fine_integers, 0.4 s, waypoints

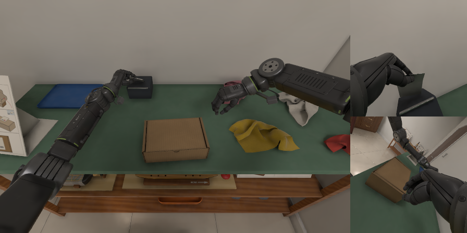R 552 -163 143, -1 24 -97, -4 97 24, 8, tips 13 29 104, 20 50 105, 5 50 105, -8 33 56, -18 33 50. L 764 184 152, 68 -56 -46, -56 0 -83, 0, tips 13 -34 104, 14 -43 105, 5 -38 53, -8 -36 48, -19 -35 43. Base. Head 0 46. Camera 136 0 548, 70 0 -72, 0 -100 0
55241,-16334,14317,617,-31124,-3868,777,1273,2927,10423,1990,4973,10524,530,4955,10514,-797,3349,5589,-1810,3265,5026,76354,18442,15245,-14531,20136,-14515,0,1253,-3390,10373,1427,-4282,10498,497,-3777,5349,-818,-3575,4775,-1850,-3489,4346,0,0,0,-2,7979

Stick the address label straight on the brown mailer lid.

55209,-16312,14339,615,-31129,-3857,817,1275,2885,10505,1991,4992,10530,529,4973,10522,-801,3348,5599,-1800,3273,5026,67896,12503,18083,-14615,19940,-14590,38,1460,-4155,10186,1498,-3513,10218,597,-3756,5391,-829,-3506,4765,-1754,-3465,4283,-1,-3,-4,-10,7979
